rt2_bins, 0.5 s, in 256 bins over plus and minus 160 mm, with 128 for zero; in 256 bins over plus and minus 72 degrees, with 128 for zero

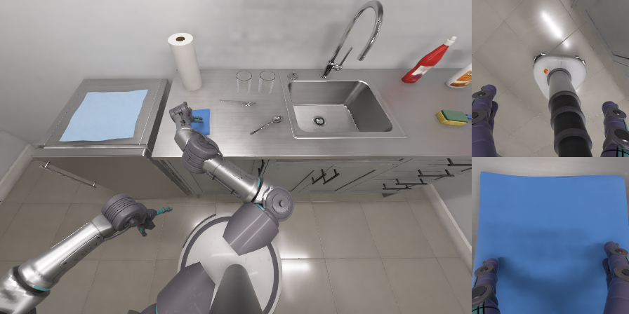R 525 -253 27, 42 -33 -85, -57 -82 4, 83, tips 0 -50 96, 8 49 97, -8 49 97. L 250 89 55, 0 0 -100, 0 -100 0, 83, tips 0 50 96, 8 -49 97, -8 -49 97. Camera 26 -46 599, 33 -34 -88, -71 -70 0

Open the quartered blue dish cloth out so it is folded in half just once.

0 128 128 127 128 128 128 0 128 128 128 128 128 128 128 128 128 128 128 126 128 128 128 0 128 128 128 128 128 128 128 128 128
